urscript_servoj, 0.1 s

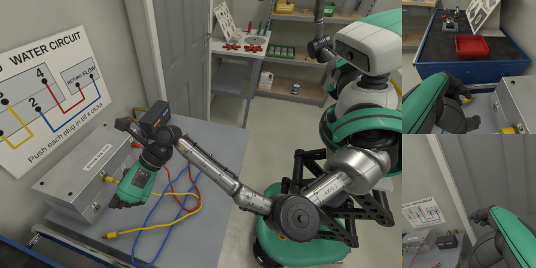R joints 96 65 -18 103 -82 84 -112, 445 -248 471, 24 82 -52, 97 -16 18, 96, tips 15 -12 123, 21 106 124, 4 106 125, -13 107 122, -28 104 102. L joints 74 58 -38 76 25 -91 117, 644 564 135, 63 7 -77, 24 -96 11, 20, tips 15 -22 125, 15 -72 125, 7 -44 74, -10 -41 65, -22 -39 60. Torso joints 189. Base. Camera 325 718 603, 31 -66 -68, -91 -41 -1
servoj([1.6765, 1.1260, -0.3082, 1.7945, -1.4299, 1.4734, -1.9570]) # right
rq_move(0) # right
set_thumb([0.015, -0.012, 0.123]) # right
set_index([0.021, 0.106, 0.124]) # right
set_middle([0.004, 0.106, 0.125]) # right
set_ring([-0.013, 0.107, 0.122]) # right
set_little([-0.028, 0.104, 0.102]) # right
servoj([1.2962, 1.0053, -0.6573, 1.3330, 0.4330, -1.5917, 2.0443]) # left
rq_move(201) # left
set_thumb([0.015, -0.022, 0.125]) # left
set_index([0.015, -0.072, 0.125]) # left
set_middle([0.007, -0.044, 0.074]) # left
set_ring([-0.010, -0.041, 0.065]) # left
set_little([-0.022, -0.039, 0.060]) # left
set_torso([0.189])
set_base([0.000, 0.000, 0.0000])

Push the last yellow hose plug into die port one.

servoj([1.2025, 1.0697, -0.6578, 1.3886, 0.3738, -1.6168, 2.1718]) # left
rq_move(200) # left
set_index([0.015, -0.071, 0.125]) # left
set_middle([0.007, -0.043, 0.074]) # left
set_little([-0.021, -0.039, 0.059]) # left
set_base([0.000, 0.000, -0.0001])
